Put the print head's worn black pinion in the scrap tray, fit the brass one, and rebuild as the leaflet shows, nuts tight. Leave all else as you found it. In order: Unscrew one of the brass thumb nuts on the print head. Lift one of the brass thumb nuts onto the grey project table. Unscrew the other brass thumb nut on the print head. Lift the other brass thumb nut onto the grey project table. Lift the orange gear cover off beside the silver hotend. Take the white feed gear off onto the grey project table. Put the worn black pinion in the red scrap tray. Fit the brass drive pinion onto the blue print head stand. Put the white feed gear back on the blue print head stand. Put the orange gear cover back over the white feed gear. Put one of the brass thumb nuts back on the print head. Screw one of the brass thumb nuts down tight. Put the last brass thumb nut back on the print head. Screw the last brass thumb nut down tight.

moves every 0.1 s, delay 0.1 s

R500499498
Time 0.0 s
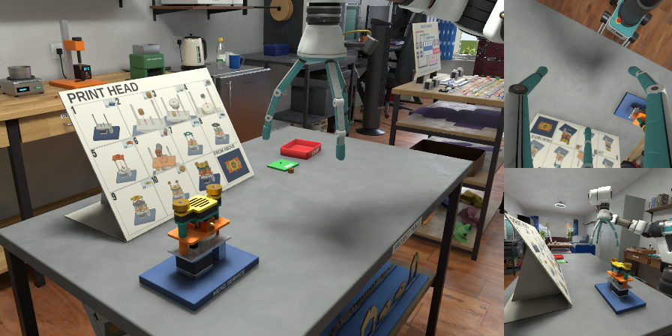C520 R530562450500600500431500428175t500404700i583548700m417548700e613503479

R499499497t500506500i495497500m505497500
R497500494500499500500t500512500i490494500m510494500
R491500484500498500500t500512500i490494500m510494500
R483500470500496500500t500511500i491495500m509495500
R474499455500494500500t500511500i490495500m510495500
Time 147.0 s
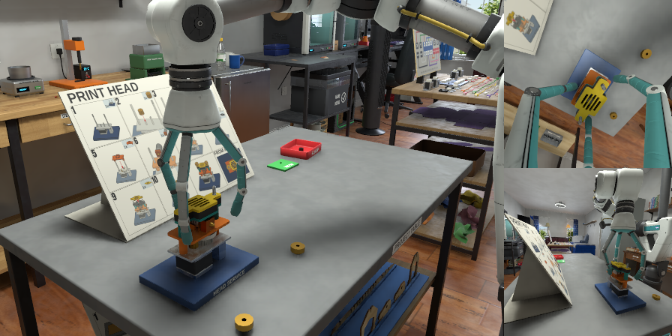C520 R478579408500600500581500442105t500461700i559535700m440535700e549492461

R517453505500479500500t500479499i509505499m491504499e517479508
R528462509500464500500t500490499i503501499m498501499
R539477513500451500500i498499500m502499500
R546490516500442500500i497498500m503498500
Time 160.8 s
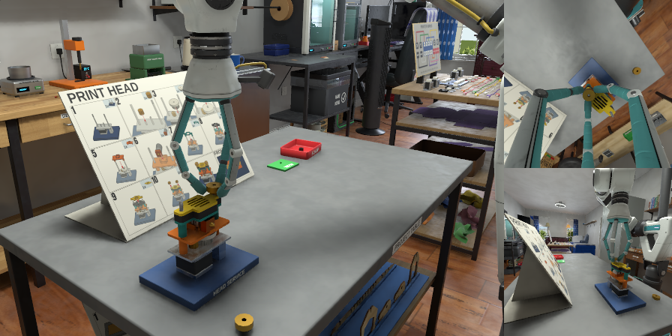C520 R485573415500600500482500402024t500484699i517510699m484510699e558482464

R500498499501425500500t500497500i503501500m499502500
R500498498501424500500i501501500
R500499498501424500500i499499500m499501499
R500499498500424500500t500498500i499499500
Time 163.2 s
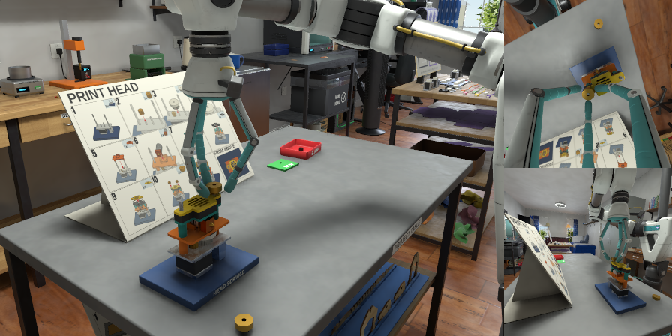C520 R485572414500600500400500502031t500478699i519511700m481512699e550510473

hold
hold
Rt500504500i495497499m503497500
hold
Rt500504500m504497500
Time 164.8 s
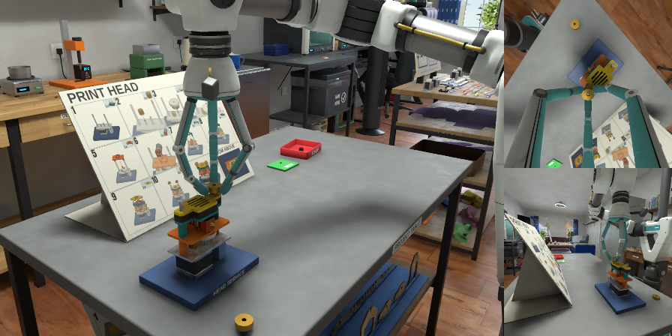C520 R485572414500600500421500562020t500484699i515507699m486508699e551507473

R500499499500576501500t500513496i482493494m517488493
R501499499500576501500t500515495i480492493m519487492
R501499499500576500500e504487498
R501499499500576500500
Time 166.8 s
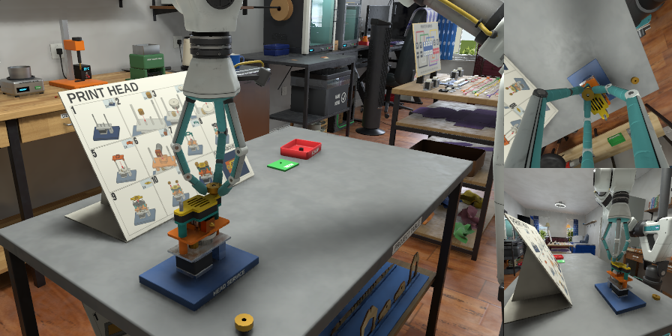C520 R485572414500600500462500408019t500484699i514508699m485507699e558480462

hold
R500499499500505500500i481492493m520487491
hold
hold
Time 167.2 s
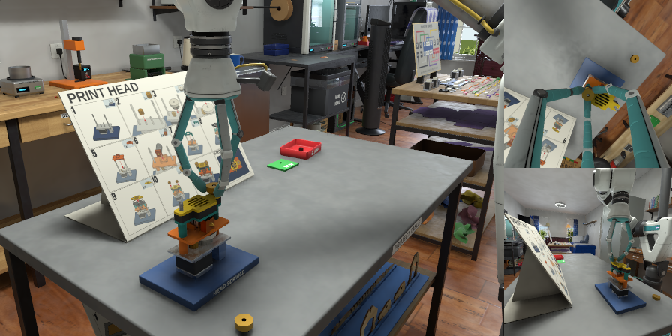C520 R485572414500600500441500419019t500484698i514508699m485507699e558479461

R500499499500499500500t500511497i486494495m515490494
R500499499500494500500t500504499i495498498m505497498
R500499499500474500500t500499500i501500500m499500500
R500499498500451500500t500499500i501500500m499501500
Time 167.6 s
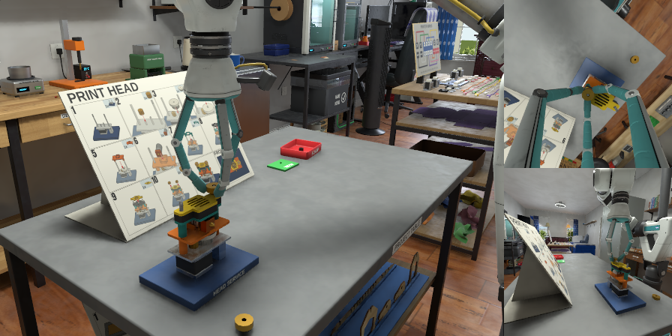C520 R485572414500600500448500414021t500483699i514509699m484508699e558479462

R500499498500434500500t500498500i502500500m499501500
R500499498501427500500t500498500i502501500m499502500
R500499499501425500500t500498500i502501500m499502500
R500499499501424500500
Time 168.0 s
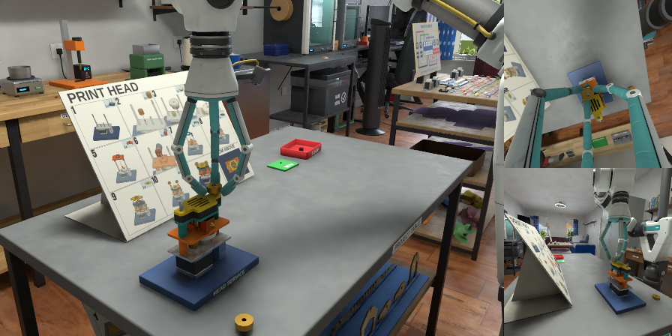C520 R485572414500600500525500403026t500480699i517510699m482509699e557486466

R500500499500424500500t500499500i502501500m499501500e495518509
R500500499500424500500t500498500m499501500
R500499498500424500500m499501500
R500499498500424500500i501501500
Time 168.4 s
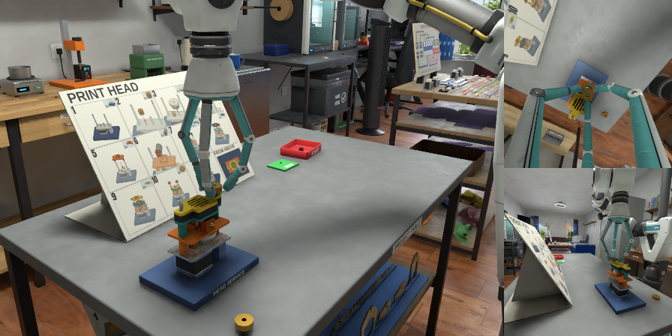C520 R485572414500600500591500458030t500478699i519511699m481510699e555492469

R500499499501424500500
R500500499501424500500
R500499498500424500500
R500499498500424500500
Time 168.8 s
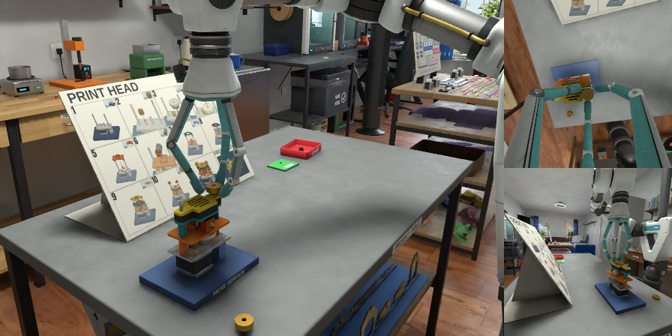C520 R485572414500600500590500544031t500478699i519511699m481511699e553498471

R500499499500424500500
R500499499500424500500e497513504
R501499498500424500500
R500499498500424500500
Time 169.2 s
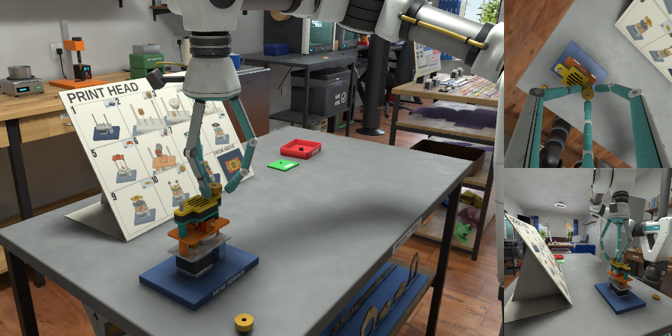C520 R485572414500600500522500597031t500478699i519511699m481511699e552503472

R500500498500424500500
R500500499501424500500
R500500499500424500500
R500499499500424500500
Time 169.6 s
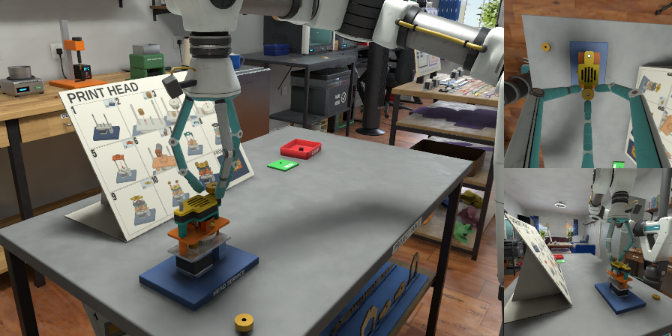C520 R485572414500600500439500579031t500478699i519511699m481511699e551507473

R500499498500424500500e498509501
R500499498500428500500
R501499498501449500500
R501499498501472500500
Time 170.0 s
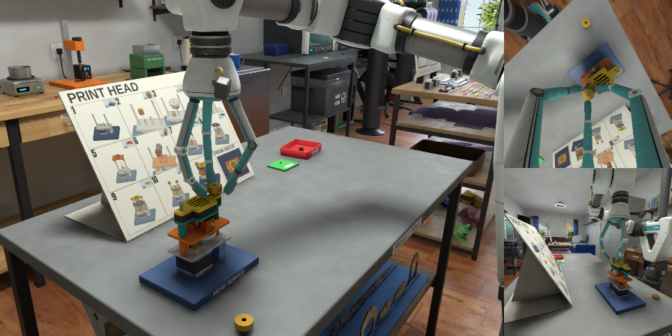C520 R485572414500600500400500510031t500478699i519511699m481511699e551510473

R500499499
hold
hold
hold
Rt500504500i496498500m504498500
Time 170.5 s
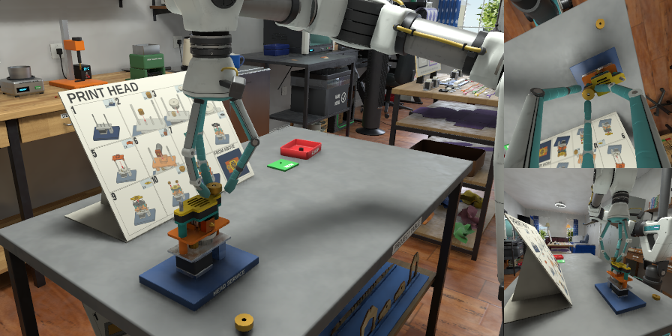C520 R485572415500600500400500501031t500478699i519511699m481511699e551510473

hold
Ri497498500m504498500
Rt500504500i501500500m504498500
Ri501500500m504498500
Rt500499500m501500500
R500500498t500504499i492495498m508496497
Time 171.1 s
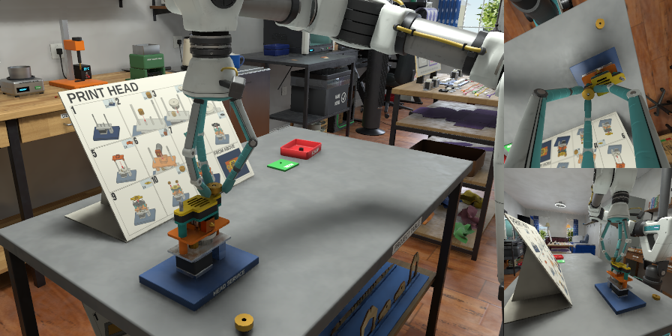C520 R485572415500600500400500501023t500483699i517510699m486508700e551510473

Rt500511496i484491494m515491493
Rt500516494i479488492m521488491
Rt500510497i487492496m514492495
R500499498500513500500
R500499498500537500500i488491496
R500499498500559500500m514491495
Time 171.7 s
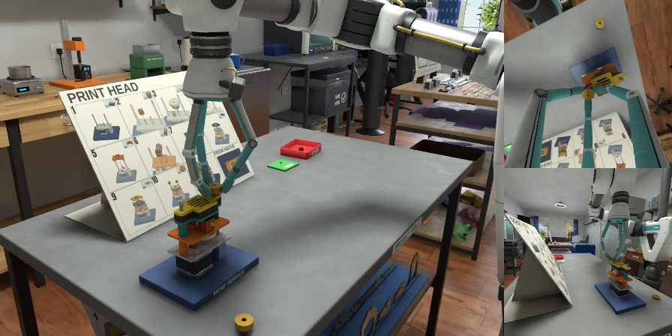C520 R485572415500600500400500508020t500484699i515509699m487509699e551509473

R500499498500571500500
R500499498500575500500e502488498
R500499498500576500500t500512496i485492494m514489494
R499499498500576500500t500513495i482491493m516487493
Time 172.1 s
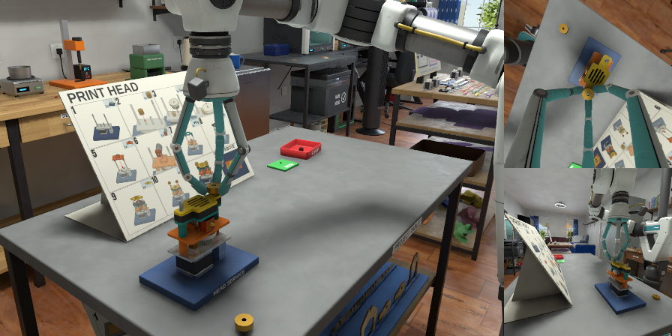C520 R485572415500600500437500578020t500484699i515508699m487508699e551506473

R499499498500576501500t500515495i480490492m518486492
R499499498500576501500
R499499498500576500500i482489493m519487492
R499499499500577500500
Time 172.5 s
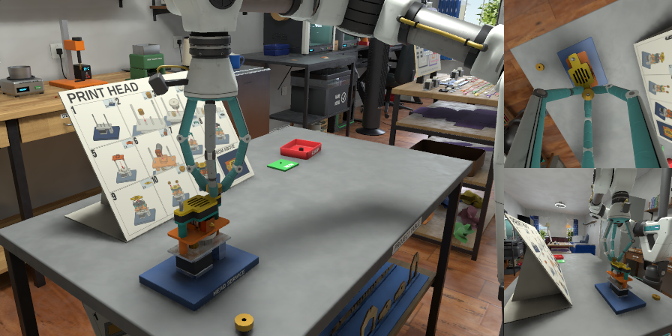C520 R485572414500600500520500598019t500484698i514509699m486508699e552502472

R499499499500577500500e503486496
R499499499501577500500
R499499499501576500500
R499499500501576500500
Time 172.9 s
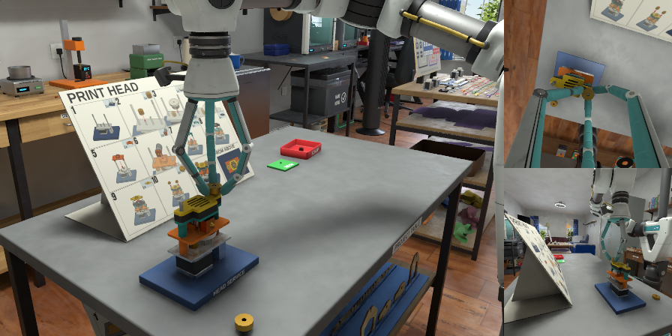C520 R485572414501600500589500546019t500484698i514509699m487508699e553498471

R499499500500576501500
R500499500500577501500
R500499500500577500500
R500499500501576500500e504482492
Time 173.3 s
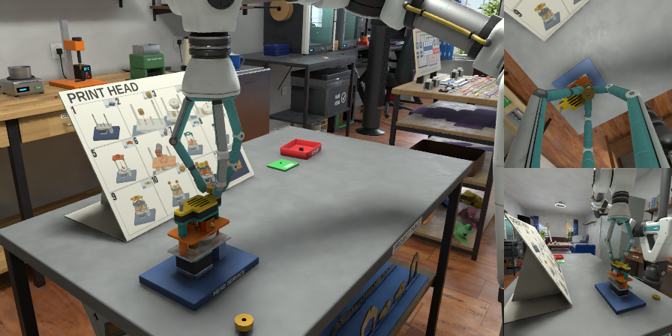C520 R485572414500600500592500460019t500484698i514509699m487508699e555493469

R500499500501576500500
R501499500501576500500
R501500500500577500500
R501500500500577500500e505481489
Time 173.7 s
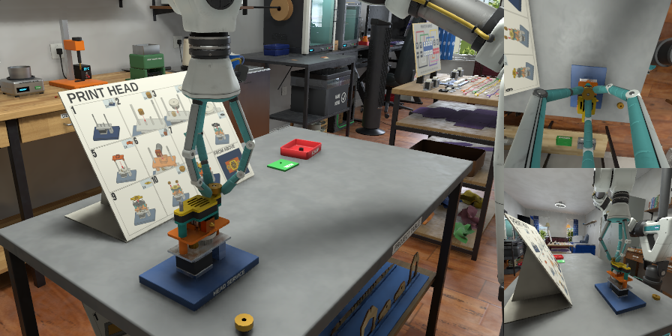C520 R485572414500600500527500404019t500484698i514509699m487508699e556486466

R501499500500576500500i482488492m518485491
R501499499500563500500
R501499499500539500500
R501499499500518500500
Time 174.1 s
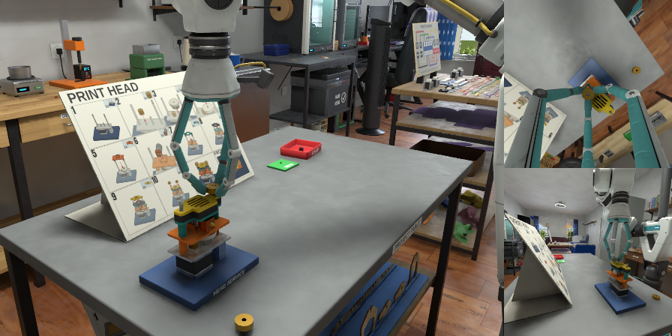C520 R485572414500600500448500414019t500484698i514509699m487508699e558480462

hold
hold
hold
R501499499500499500500t500511497i487491495m514489495
